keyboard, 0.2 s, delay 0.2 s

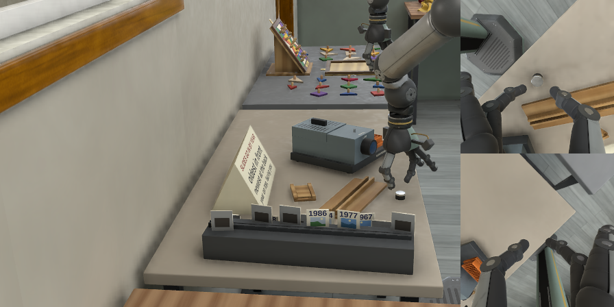R 486 510 2256, 0 100 0, 83 0 56, 27, tips 0 -23 145, 23 99 132, 0 21 147, -23 103 129. L 399 651 1545, 3 100 1, -84 3 -55, 38, tips 0 30 144, 23 -101 130, 0 -26 146, -23 -102 130. Base. Camera 702, -2 34 94, 100 6 0

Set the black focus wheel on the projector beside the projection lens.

L> x10 thumb 0 -3 0 index 0 1 0 middle 0 1 0 ring 0 0 1
